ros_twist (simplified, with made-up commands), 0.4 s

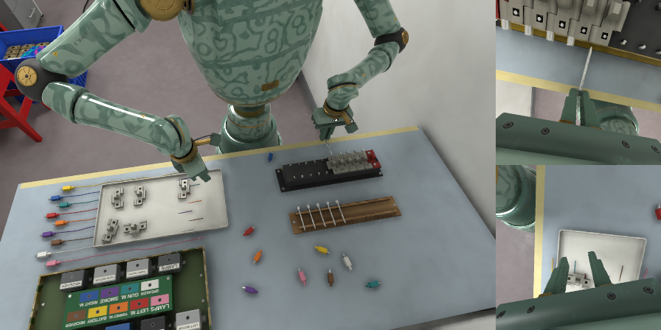R 275 -280 90, -1 24 -97, 100 5 0, 34. L 293 141 48, 1 0 -100, -27 -96 0, 8. Base. Camera 699 -335 769, -48 23 -84, 43 90 0

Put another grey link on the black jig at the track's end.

right_twist: {linear: {x: -0.042, y: -0.154, z: -0.063}, angular: {x: 0.04, y: -0.03, z: -0.93}}
right_gripper: {position: 0.034}
left_twist: {linear: {x: 0.000, y: 0.000, z: 0.000}, angular: {x: 0.00, y: 0.00, z: 0.00}}
left_gripper: {position: 0.000}
cmd_vel: {linear: {x: 0.000, y: 0.000}, angular: {z: 0.000}}
